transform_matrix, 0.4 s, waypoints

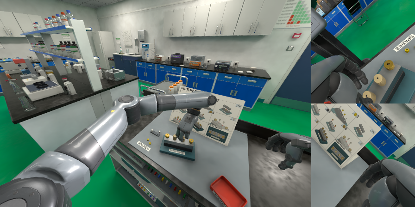R 515 -281 225, 0 0 -100, 100 0 0, 57, tips 17 10 124, 27 83 125, 6 84 125, -16 84 121. L 562 60 135, 9 -3 -100, 96 -25 9, 28, tips 16 -25 124, 26 -69 124, 6 -69 124, -13 -40 67. Base. Camera 133 36 585, 78 34 -52, 40 -92 0
right matrix: 0.000 1.000 0.000 0.515 1.000 0.000 0.000 -0.281 0.000 0.000 -1.000 0.225; gripper: 0.057; thumb: 0.017 0.010 0.124; index: 0.027 0.083 0.125; middle: 0.006 0.084 0.125; ring: -0.016 0.084 0.121
left matrix: 0.256 0.962 0.090 0.562 0.967 -0.255 -0.025 0.060 -0.001 0.093 -0.996 0.135; gripper: 0.028; thumb: 0.016 -0.025 0.124; index: 0.026 -0.069 0.124; middle: 0.006 -0.069 0.124; ring: -0.013 -0.040 0.067
base: 0.000 0.000 0.000

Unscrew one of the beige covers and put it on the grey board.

right index: 0.027 0.084 0.125; middle: 0.006 0.083 0.125
left matrix: 0.261 0.962 0.085 0.563 0.965 -0.259 -0.034 0.056 -0.011 0.091 -0.996 0.122
